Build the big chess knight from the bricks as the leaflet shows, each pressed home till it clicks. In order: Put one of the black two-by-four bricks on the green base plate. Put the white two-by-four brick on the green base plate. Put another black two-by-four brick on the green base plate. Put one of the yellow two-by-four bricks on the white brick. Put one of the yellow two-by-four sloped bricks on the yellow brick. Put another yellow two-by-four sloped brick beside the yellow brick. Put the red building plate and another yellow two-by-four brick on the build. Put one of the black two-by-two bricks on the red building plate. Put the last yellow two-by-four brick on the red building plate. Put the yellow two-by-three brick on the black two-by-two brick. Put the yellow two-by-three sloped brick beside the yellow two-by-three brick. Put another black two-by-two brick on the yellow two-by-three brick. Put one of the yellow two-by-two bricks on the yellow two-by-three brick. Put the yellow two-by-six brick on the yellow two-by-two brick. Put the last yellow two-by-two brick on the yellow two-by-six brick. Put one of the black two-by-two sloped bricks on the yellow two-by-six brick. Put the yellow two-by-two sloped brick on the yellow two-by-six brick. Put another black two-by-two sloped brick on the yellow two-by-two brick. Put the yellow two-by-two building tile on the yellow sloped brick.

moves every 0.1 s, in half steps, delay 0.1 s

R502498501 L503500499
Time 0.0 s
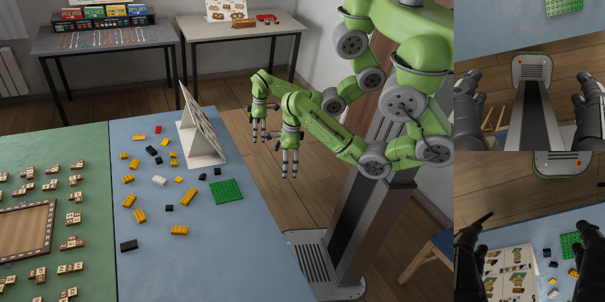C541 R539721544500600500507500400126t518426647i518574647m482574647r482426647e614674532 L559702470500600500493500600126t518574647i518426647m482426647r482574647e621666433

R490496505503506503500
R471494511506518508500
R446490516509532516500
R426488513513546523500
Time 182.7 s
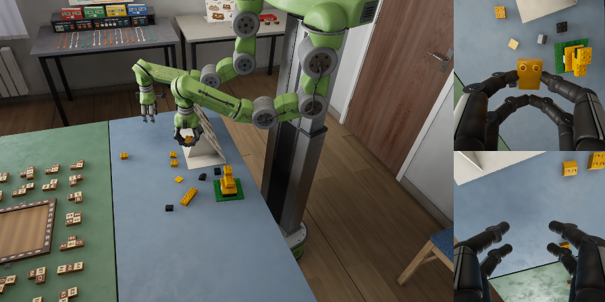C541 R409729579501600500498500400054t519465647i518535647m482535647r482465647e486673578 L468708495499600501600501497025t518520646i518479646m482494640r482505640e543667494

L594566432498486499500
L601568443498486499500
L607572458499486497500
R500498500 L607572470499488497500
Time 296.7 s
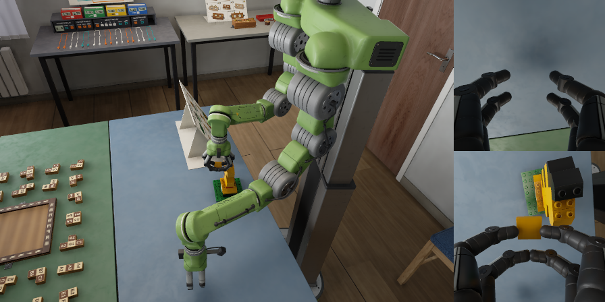C541 R500723482498600500600502506025t519480631i518521631m482506630r482494630e559674534 L480742378500600501505501400054t519535646i518465646m482465647r482535646e543678422

R552510501499484496500
R527512503501492498500
hold
hold
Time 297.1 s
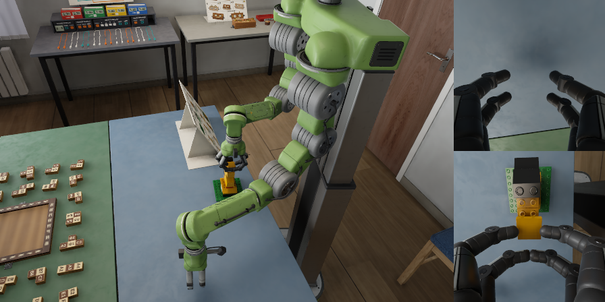C541 R510724482499600500599501515025t519480631i518521631m482506630r482494630e563674537 L480742378500600501505501400054t519535646i518465646m482465647r482535646e543678422

hold
R499504516491498497500
R495506528485498495500
R494508530489500496500
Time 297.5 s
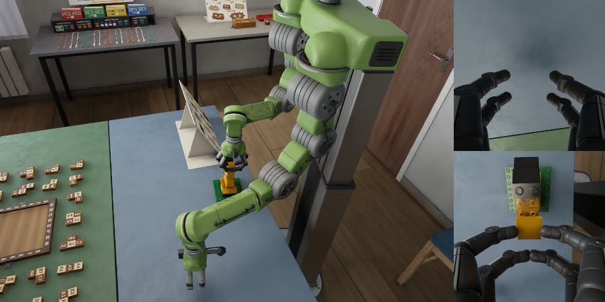C541 R509725484501600496599500516025t519480631i518521631m482506630r482494630e565675539 L480742378500600501505501400054t519535646i518465646m482465647r482535646e543678422

R497508522
R500510513
R500510506
R501508503
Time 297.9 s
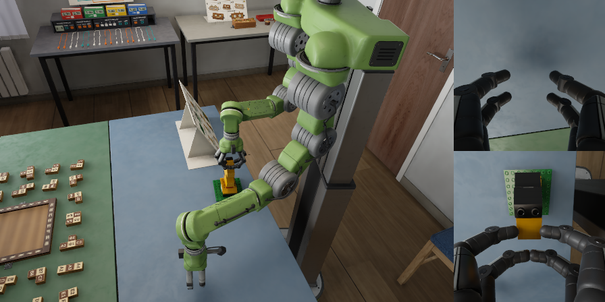C541 R508727487502600493599499516025t519480631i518521631m482506630r482494630e567676540 L480742378500600501505501400054t519535646i518465646m482465647r482535646e543678422

R502508501
hold
hold
hold
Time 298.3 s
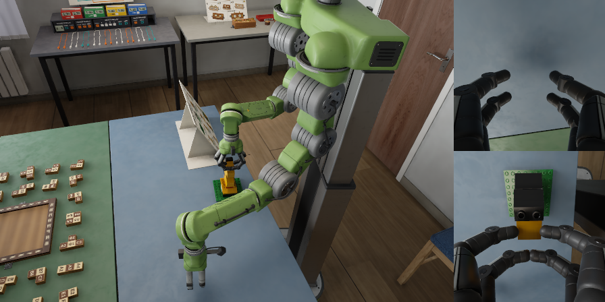C541 R508728487502600493599500516025t519480631i518521631m482506630r482494630e567676540 L480742378500600501505501400054t519535646i518465646m482465647r482535646e543678422

hold
R503508503t500506498i500491495m500493496r500507496
R503514503t500510496i500484492m500487492r500513492
R503520503t500515493i500477487m500480486r500519486
R503522503t500516492i500476487m500480485r500520485
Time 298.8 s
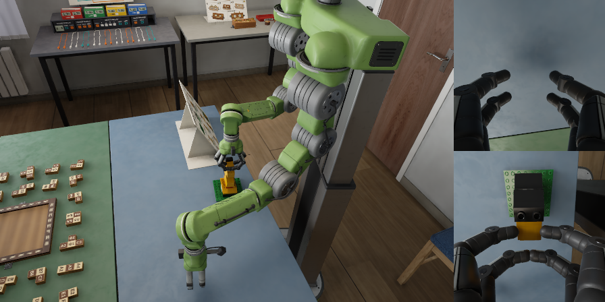C541 R508729487501600493599500516025t519480631i518521630m482506630r482495630e567676540 L480742378500600501505501400054t519535646i518465646m482465647r482535646e543678422

hold
R505518504t499516492i500476488
R504518506499500497500
hold
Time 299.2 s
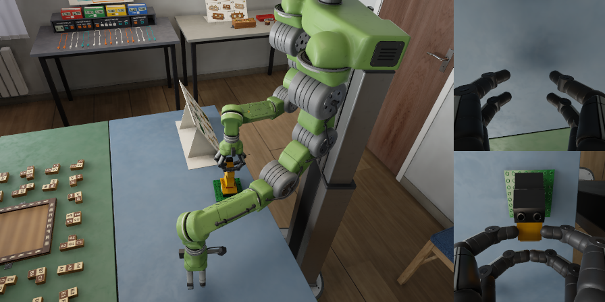C541 R508729487500600494599501516026t518480630i518522630m482506630r482494630e567676540 L480742378500600501505501400054t519535646i518465646m482465647r482535646e543678422

hold
R505522504
R507526504
R507526504
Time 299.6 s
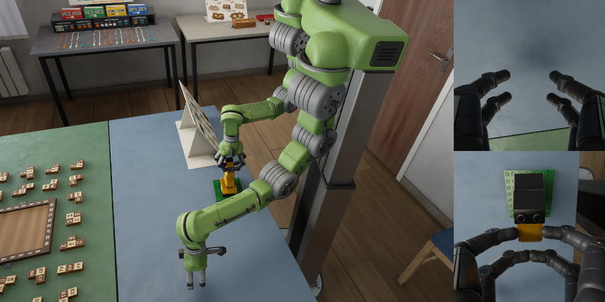C541 R508730487500600493599501515026t518480629i518522629m482506630r482494630e567677540 L480742378500600501505501400054t519535646i518465646m482465647r482535646e543678422

hold
hold
R505510504t500508497i500487496m500489493r500511493
R503496503t500500501i500499501m500499500r500501500
R502494501t500499500i500501500m500501500r500499500
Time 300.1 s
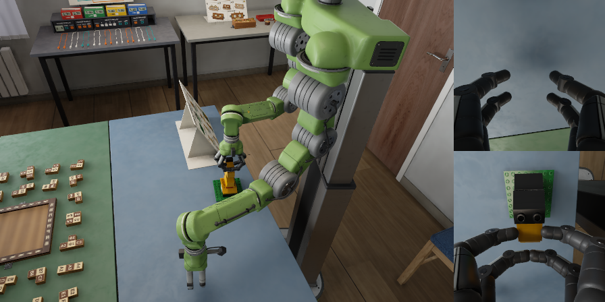C541 R508729487501600494599500516026t517480629i518522629m482506630r482494630e567676540 L480742378500600501505501400054t519535646i518465646m482465647r482535646e543678422

R502496501t500498500m500502500r500498500
Rt500497499i500502499m500502499r500498499
Rt500496500i500503500m500503500r500497500
Rt500492500i500509502m500514500r500486500
